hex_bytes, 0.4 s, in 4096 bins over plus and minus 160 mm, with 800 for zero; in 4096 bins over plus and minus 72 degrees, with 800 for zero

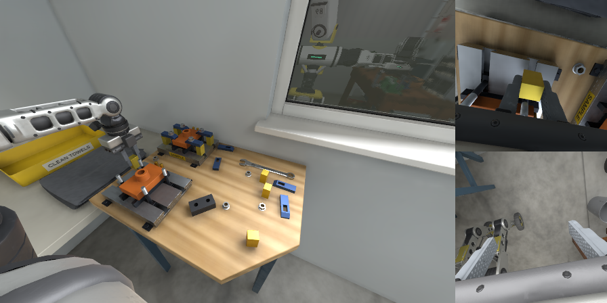R 477 251 -60, 0 100 0, 87 0 -50, 110. L -353 372 429, 0 100 0, 42 0 91, 29. Base. Camera 457, 0 61 79, 100 0 0

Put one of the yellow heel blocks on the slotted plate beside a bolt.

8008008008008008000007F17F88737FA7F3800FF6800800800
